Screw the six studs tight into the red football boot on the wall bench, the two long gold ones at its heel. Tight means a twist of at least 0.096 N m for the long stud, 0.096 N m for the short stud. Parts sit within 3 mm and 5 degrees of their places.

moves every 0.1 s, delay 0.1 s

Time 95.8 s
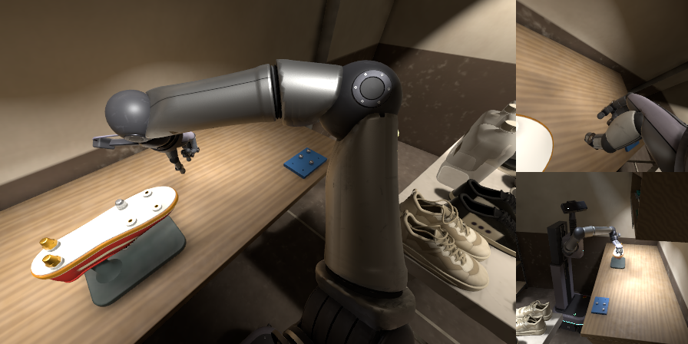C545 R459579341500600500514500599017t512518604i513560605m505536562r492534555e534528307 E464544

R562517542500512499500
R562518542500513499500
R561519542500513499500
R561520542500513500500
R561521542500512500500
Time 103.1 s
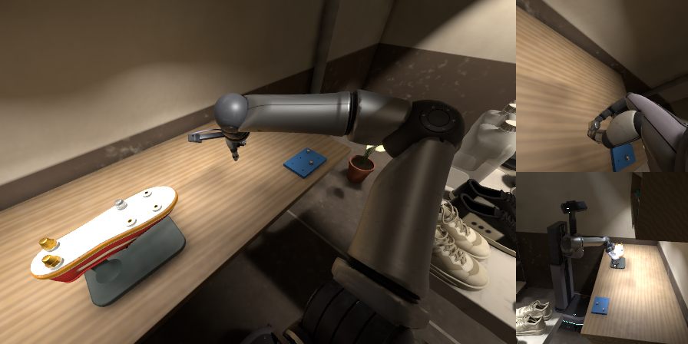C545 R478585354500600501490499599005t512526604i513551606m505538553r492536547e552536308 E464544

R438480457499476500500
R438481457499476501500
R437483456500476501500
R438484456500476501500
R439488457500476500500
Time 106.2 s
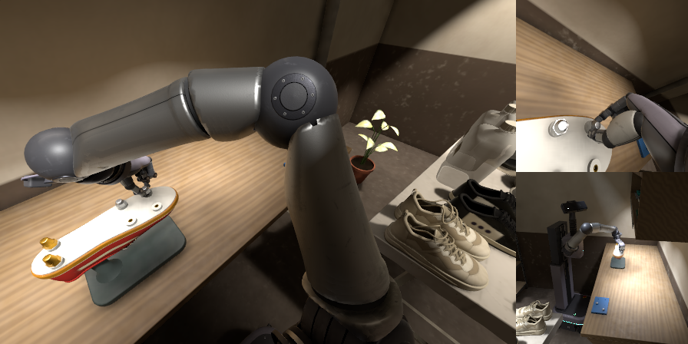C545 R433585323500600500504500600005t512526605i513550606m505538553r492536547e506524298 E464544

hold
R499500499t503509497i502491497
R499499499t501503499i501497499
R498499499t500499500i500501500
Rt500498500i499502500
R497499499t500497500i499503500
R495499499t500496500i499504500
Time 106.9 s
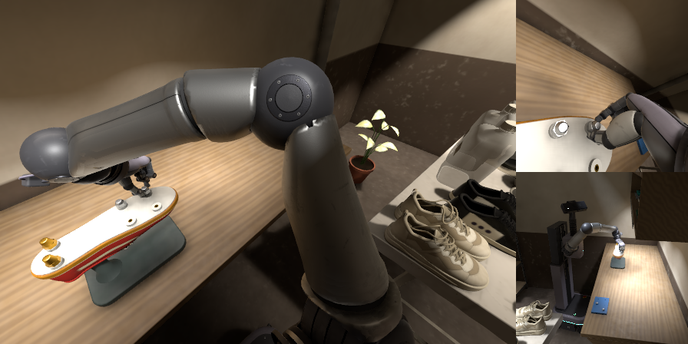C545 R432584323500600500505500600009t512524605i513553606m505538553r492536547e506524298 E464544

R484499499500499500500i500505500m500498503r500499504
R476500498500497500500t501499500i500503499m500498504r500498505
R488500489500496500500t501501500m500499506r500498507
R511500482501496500500m500500505
R533499491501496500500m500500503r500500504
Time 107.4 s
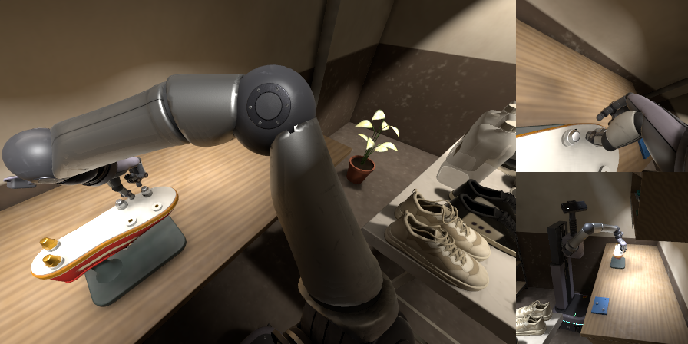C545 R429585321500600500502500600012t512522605i513557605m505536559r492534553e503525297 E464544

R540498507500496501500m500500502
R520499522500496500500i499498500m500501503
R493499524500495500500i499494500
R468500510500495499500i500498500
R460501491500496499500
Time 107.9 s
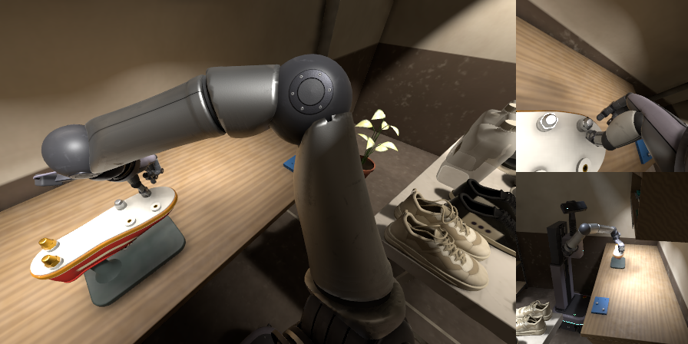C545 R433584326500600500496500600015t507519605i512556606m505537562r492534555e508525300 E464544

R480501476500496500500
R508501474500496500500t507507499
R533500490500496501500t502502500
R540498509500496501500
R518500523500496500500
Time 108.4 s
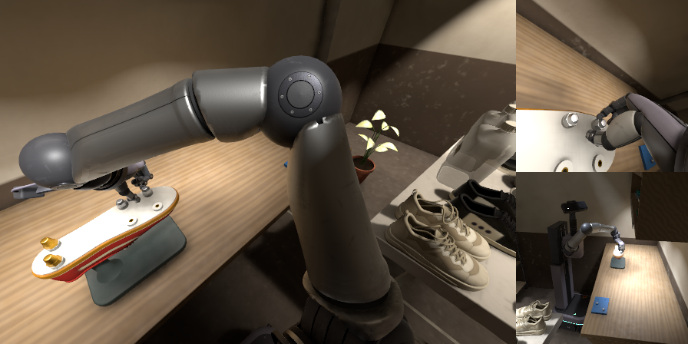C545 R435585321500600500490500600014t513522605i513561606m505537563r492534555e512523300 E464544

R491499523500495500500i499495499
R466500506500495499500
R460500487500495499500
R482500474500496500500
R510501475500496500500t506507499
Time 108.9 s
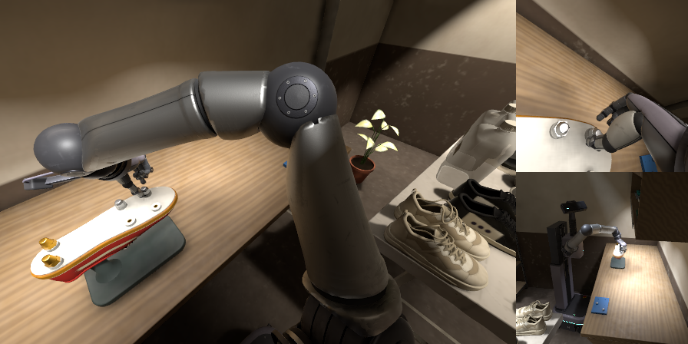C545 R428585323501600500484500599014t512520605i512556605m505537563r492534555e507526300 E464544

R534500493500496501500t501503499
R539498513500496501500t500501499
R516499524500496500500t500499500
R488499522500496500500i500495499
R466500503500496499500
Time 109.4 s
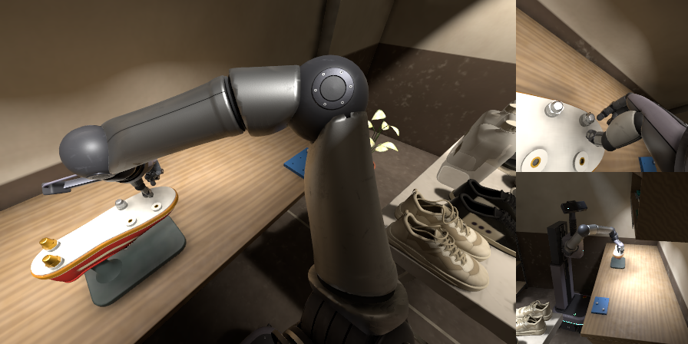C545 R435584325499600500479500598012t513522604i512557605m505537563r492534555e515525303 E464544

R462501483500495499500
R485500473500495500500t505504500
R512501477501496500500t506507500
R534499497501496501500t501502500e536492502
R537499516500496501500
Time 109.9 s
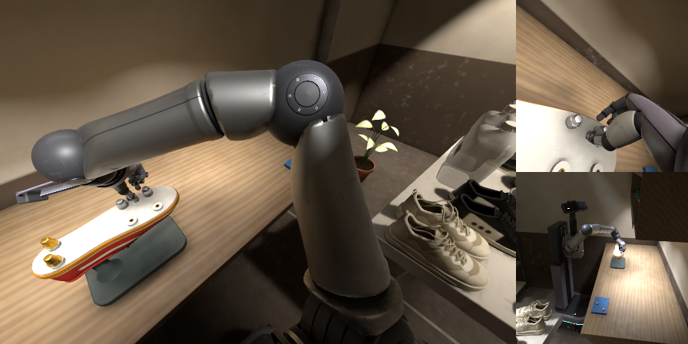C545 R432584320500600500473500596012t513523605i513558605m505537563r492534555e514524302 E464544

R514500525500496500500i500499500
R486499520500496500500i500495500
R466500500500496499500i500499500
R463500480500495499500
R487500472500495500500
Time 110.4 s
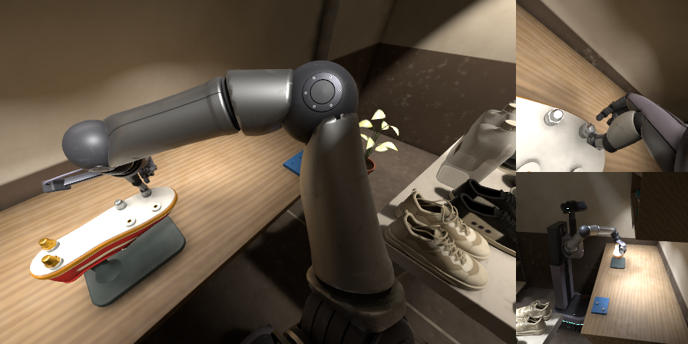C545 R429584324500600500467500594017t507517605i513556605m505537563r492534555e512526303 E464544

R514501478500496500500t507507500
R534500499500496501500t502502500
R535499519500496501500
R511500527500496500500
R484499520500495500500i499495499
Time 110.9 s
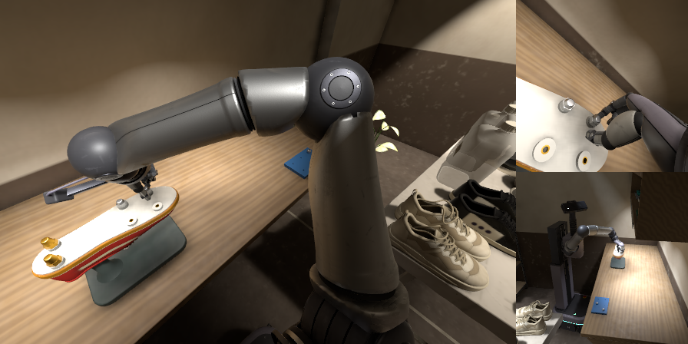C545 R436585324499600500462500592012t513522605i513558605m505537563r492534555e521526304 E464544

R466500497500495499500i500498500
R465500476500495499500
R490500470500496500500
R516500479500496500500t507507499
R534500503500496500500t502503500
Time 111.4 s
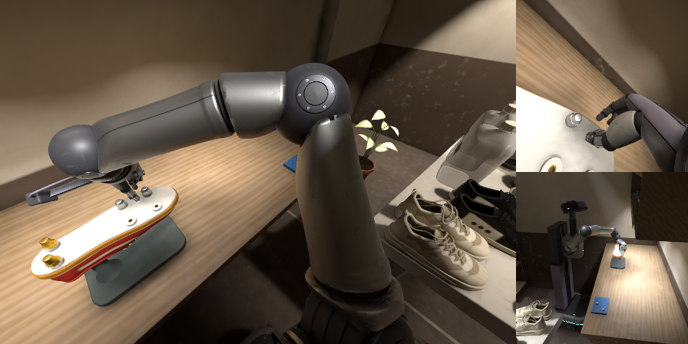C545 R430585320500600500456500590012t513522605i513556605m505537563r492534555e516526304 E464544

R533499523500496500500t500501500
R508500528500496500500
R483500518500496500500
R466499494500496500500
R467500475501496499500
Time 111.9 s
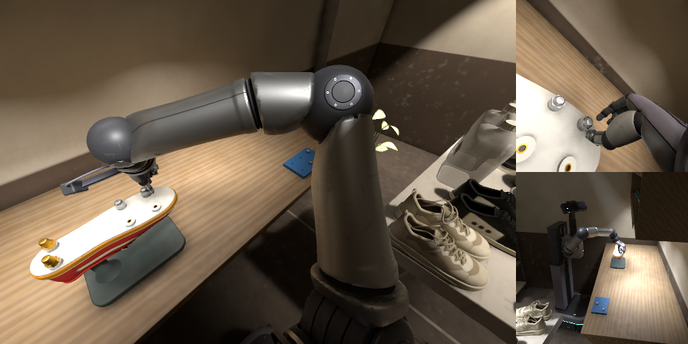C545 R432585326500600500451500587014t508519605i513556605m505537563r492534555e518528306 E464544

R488500479500495500500
R509500495500496500500t508507499
R519500506500497501500t502502500
R517499507
hold
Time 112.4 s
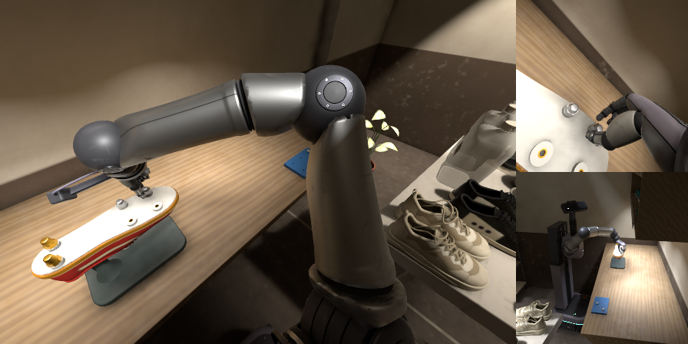C545 R432585323500600500447500585011t513522605i513556605m505537563r492534555e520528306 E464544

Rt499500500
hold
hold
R487499490500499500500
R478499483500497500500
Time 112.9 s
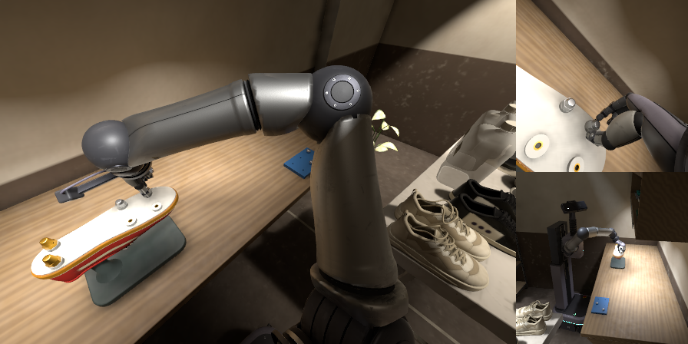C545 R433585323499600500447500585011t513522605i513556605m505537563r492534555e520528307 E464544

R492499482500496499500
R515500490500495500500
R531499511500496500500
R529499528500496500500
R504500529500496499500
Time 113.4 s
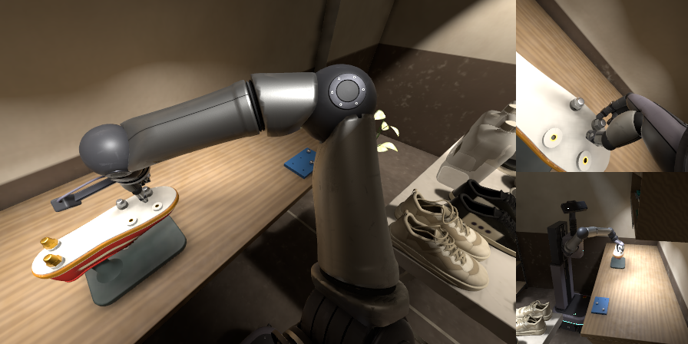C545 R435585322500600500442500581014t513522605i513561606m505537563r492534555e525528308 E464544

R480500516500496500500
R467500490500495500500
R471500469500495500500
R497500468500495500500t505503500
R521500483501496500500t509507500
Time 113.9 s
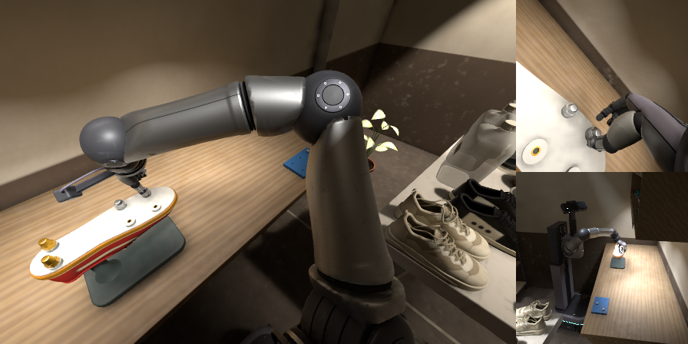C545 R429585320500600500437500578014t511520605i513556605m505537563r492534555e518529307 E464544

R532500511500496500500t503503500
R527499530500496500500t501501500
R501500529500496500500t499500500
R478500513500496500500t499499500
R468499486500496500500
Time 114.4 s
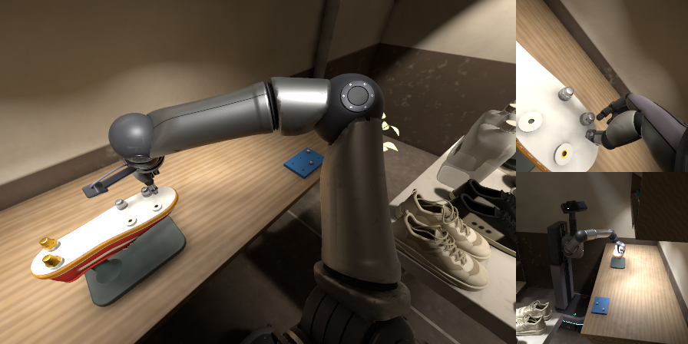C545 R434585326500600500433500574011t513523605i513556606m505537563r492534555e525531310 E464544

R474500466500496500500
R500499469500495500500
R522500485500495500500t507507499
R531499514500496500500t502503499
R524500532500496500500t500501500
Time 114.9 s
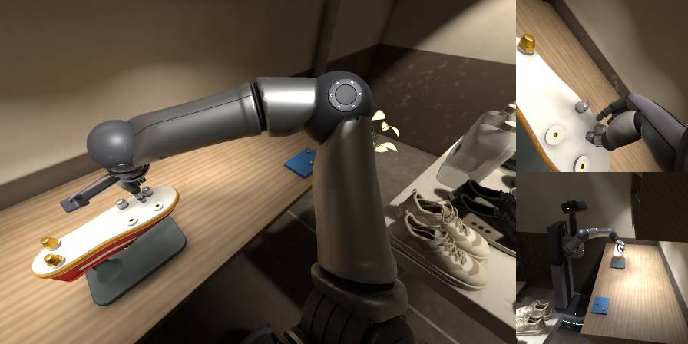C545 R434585320500600500428500569012t513523604i513558606m505537563r492534555e526531310 E464544

R498500529500496500500i499498499
R477500512500496500500
R470500484500496500500
R478500464501496500500
R503499468500495500500
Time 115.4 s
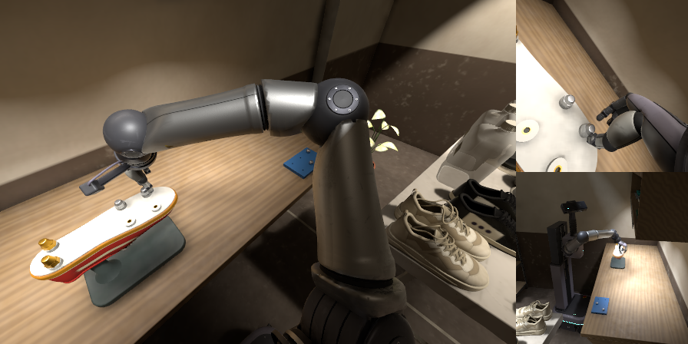C545 R429585323500600500425500566017t506517605i513556605m505537563r492534555e522532310 E464544

R523499487500495500500t508507499
R529499516500496500500t503503499
R520500535500496500500t501501500
R496501529500496499500
R476502510500496499500
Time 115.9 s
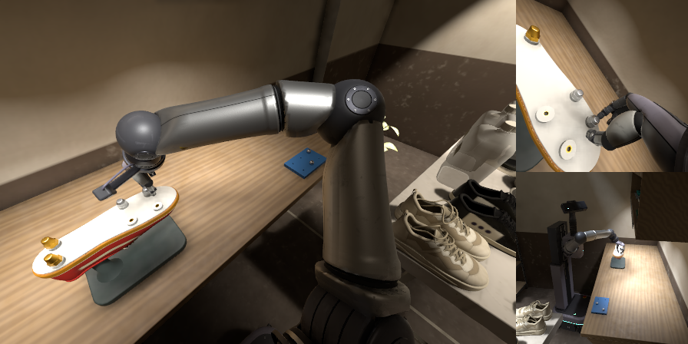C545 R436585326500600500421500561012t513523605i513557605m505537563r492534555e530535313 E464544

R471500480500495500500
R481499462501496500500
R505499469500495501500
R524499489500496500500t507506499e528499499
R528500519500496500500t502502499
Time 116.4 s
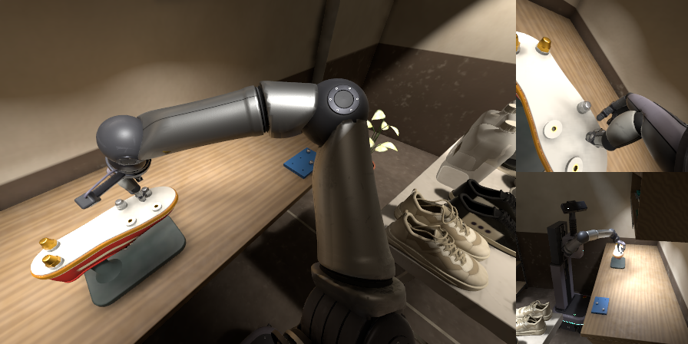C545 R432585319500600500417500556012t513522605i513556605m505537563r492534555e527533312 E464544

R517500536500496500500
R493501528500496499500t499500500
R475502507500496500500
R473500478500495500500
R485499461500495500500
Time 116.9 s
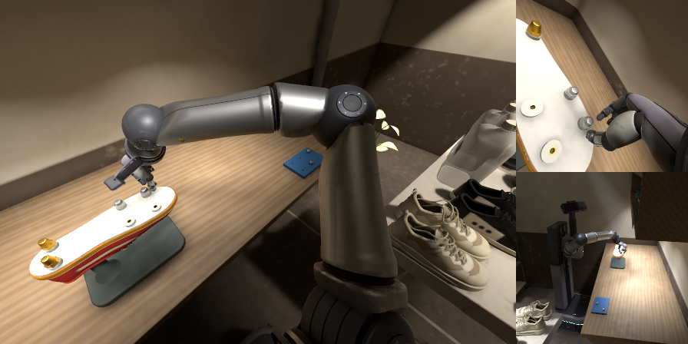C545 R431585325500600500414500551014t508520604i513556605m505537563r492534555e526535313 E464544

R508499470500495500500
R525499492500496500500t507506500
R526500522500496500500
R513499537500496500500t501500500
R490500527500496500500
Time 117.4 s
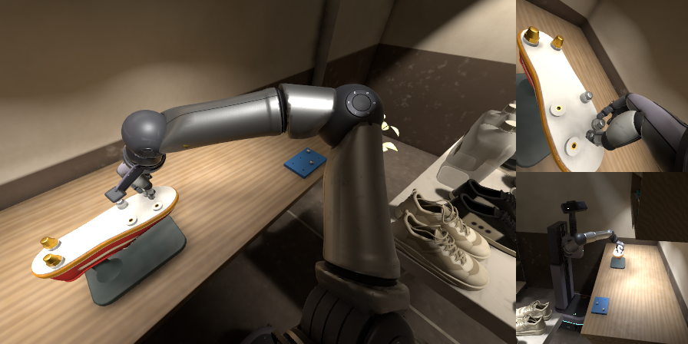C545 R436585324500600500411500546014t513523605i513561606m505537563r492534555e532537314 E464544

R474500505500496500500
R475500475500496500500
R488500460500496500500
R511499471500495500500t504503500
R526499495500495500500t505507499
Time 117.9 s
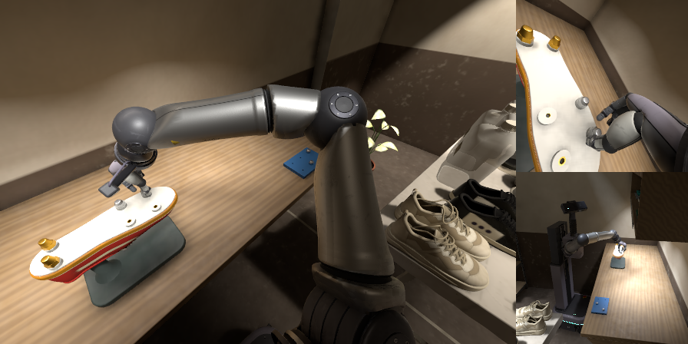C545 R430585319500600500409500540014t512520605i513556605m505537563r492534555e527536314 E464544

R524499524500496500500t501502500
R511500538500496500500
R497500525501496500500i499498500
R492504504500496499500i499496500
R490500488
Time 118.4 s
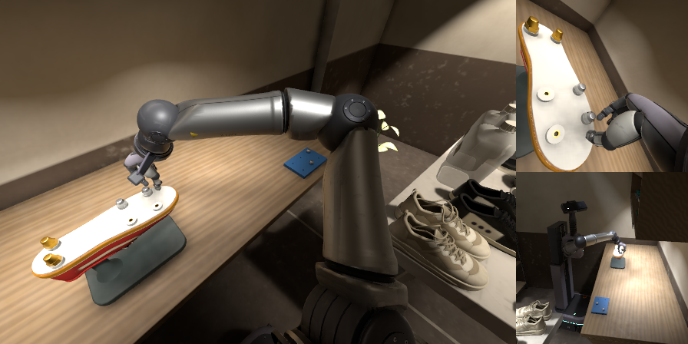C545 R435585326500600500406500535012t513522605i513557605m505537563r492534555e531540316 E464544

Ri500499500
hold
hold
hold
hold
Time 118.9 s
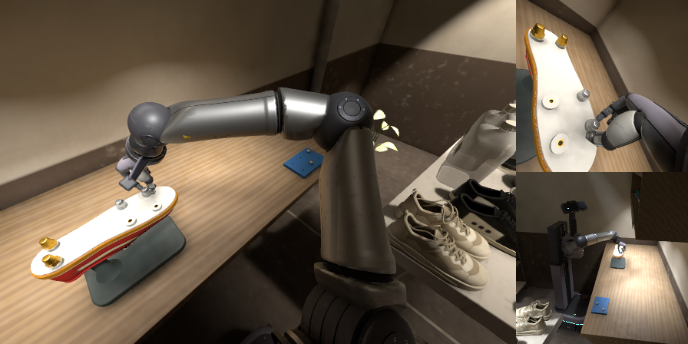C545 R433585323500600500406500534012t513522605i513556605m505537563r492534555e530539316 E464544

hold
hold
hold
R499499498
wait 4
R499501499t500505500i500495500
R499502499
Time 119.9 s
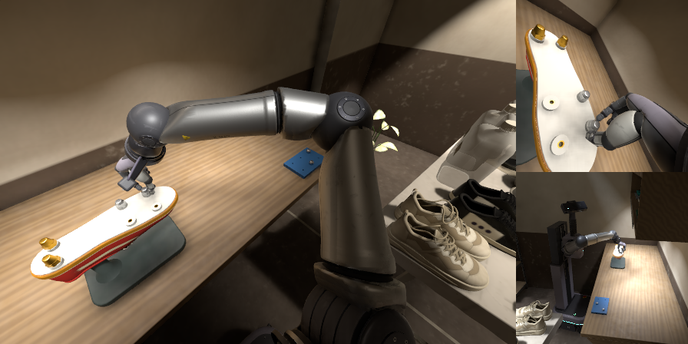C545 R433585323500600500406500534011t513523605i513555605m505537563r492534555e530539316 E464544

Rt500506500i501494500
R499501499t500501500
Rt501511497i502490497m500500499r500500499
R499501499500502500500t502521492i503480491m500500497r500500497
R499500499500515500500t503529487i505473486
R499500499500529500500m500500497
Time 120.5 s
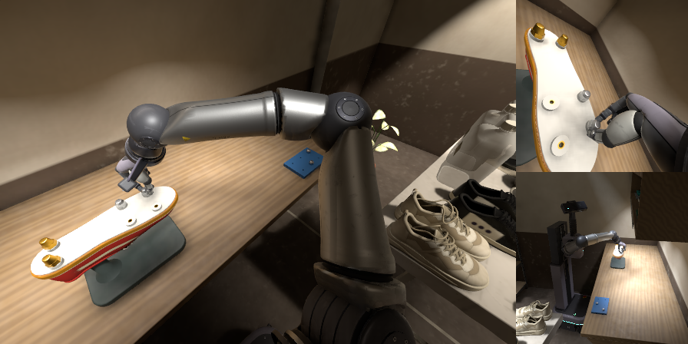C545 R433585323500600500407500536004t513527605i513550605m506537560r492534553e529539315 E464544

R499500499500541500500m500500497r500500498
R499500499500547500500r500500498e477467474
R499500500501550500500t506528487m500500497r500500498
R500499500501550500500
R500499500501548500500t511527488m500500497r500500498
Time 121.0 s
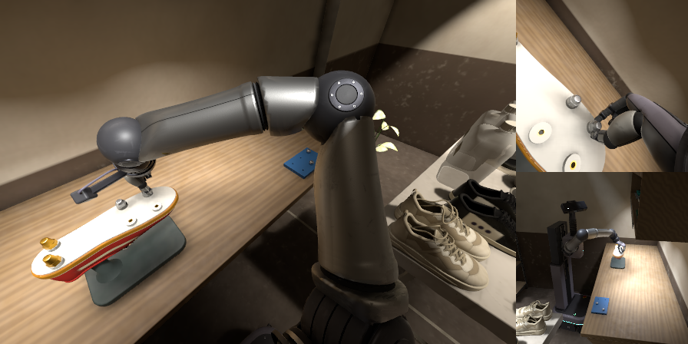C545 R432586323501600499442501582002t506528604i514549605m506537556r492534551e521528307 E464544

R501499500501543501500
R501499500501536500500t515527488i504476488m500500498r500500498
R501499500501528500500
R501499499500522500500t518528487m500501498r500501498
R502499499500517500500
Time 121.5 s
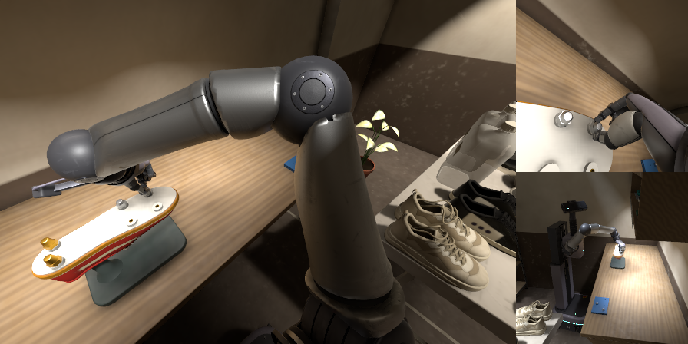C545 R432586323500600500485500599002t503528603i514548604m506537554r492534548e511524300 E464544

R502499499500513500500
R502499499500510500500t521528487i504478489r500501499
R502499499500507500500
Rt522529486
hold
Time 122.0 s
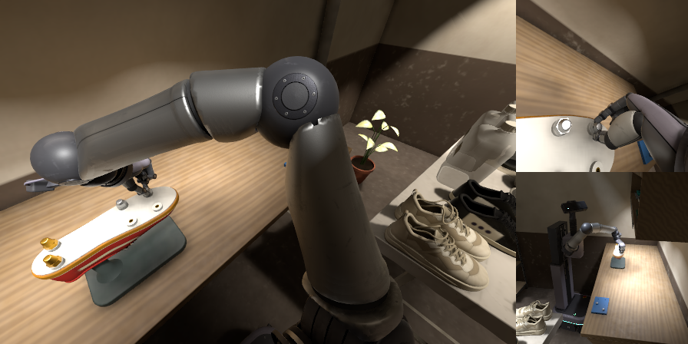C545 R433586323500600500499500600002t503528603i514548604m506538553r492536547e508524298 E464544

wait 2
R502498498t513515496i501489496
Rt500501500i500499500
R502497498t500498500i500501500
R502496498t501497500i500502500
R502493498t501496500i499503500
R501490498t504491500i500508500m500499502r500499502
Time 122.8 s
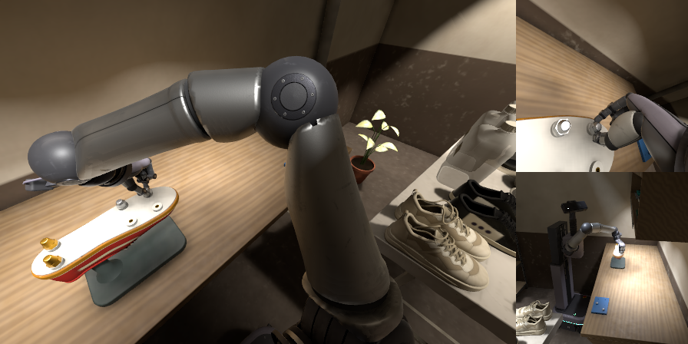C545 R433585323500600500500500600007t502525603i514552605m506538553r492536547e507523298 E464544

R502482500t506493501i499510500m500500505r500499504
R506473503t507495501m500500505r500499504
R516465509t506499501i499503500m500500505r500499505
R527460514t504500500m500500504r500499505
R535461518m500499504
